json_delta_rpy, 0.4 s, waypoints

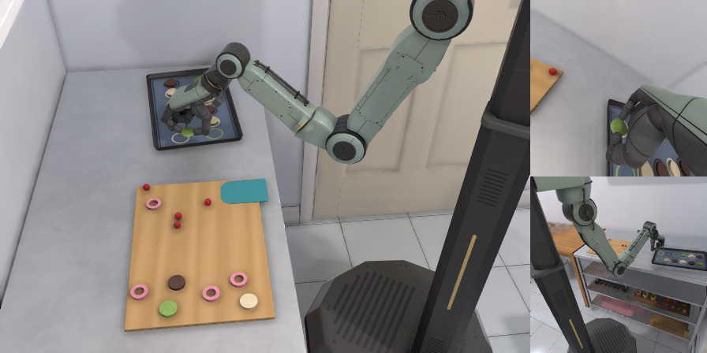R 643 126 847, 2 1 -100, 97 26 2, 16, tips 22 31 129, 23 80 131, 8 53 84, -14 49 75. Base. Camera -112 1126 1796, 35 -66 -67, -89 -46 0

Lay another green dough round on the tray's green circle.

{"arm": {"position": {"x": 86.9, "y": -82.1, "z": -3.0}, "rotation": {"roll": -0.1, "pitch": -0.4, "yaw": -0.2}, "grip": 0.13, "thumb": {"thumb_x": -0.1, "thumb_y": -0.2, "thumb_z": -0.8}, "index": {"index_x": -0.1, "index_y": -0.8, "index_z": -1.0}, "middle": {"middle_x": 0.0, "middle_y": 0.0, "middle_z": 0.8}, "ring": {"ring_x": 0.0, "ring_y": 0.0, "ring_z": -0.1}}}
